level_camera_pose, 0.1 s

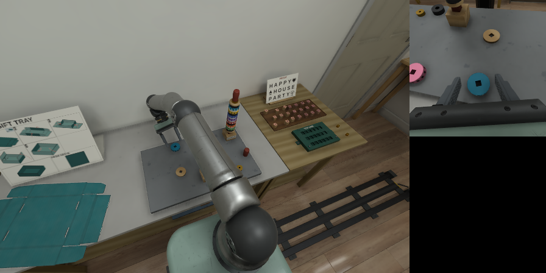R -165 747 547, 40 72 -57, -82 0 -57, 65. Base. Head -19 52. Camera 818, 0 79 61, 100 0 0
R459687387540572443418500443065 B500500500 E500500

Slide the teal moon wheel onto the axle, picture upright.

R460692386540572443418500443065 E499500
